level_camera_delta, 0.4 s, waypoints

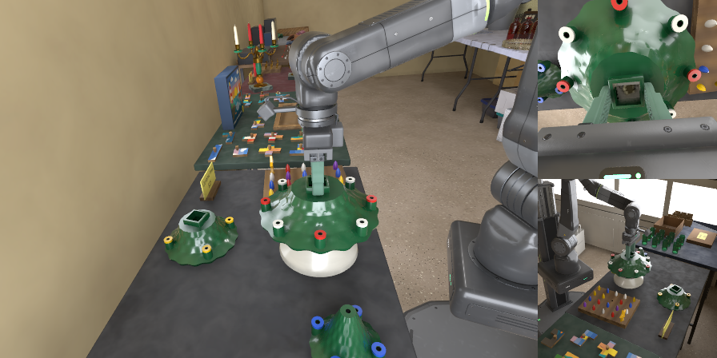R 66 305 504, 0 100 0, 9 0 100, 44. Base. Camera 478, -5 50 86, 100 9 0

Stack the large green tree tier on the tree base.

R500527500500501500490 B500500500
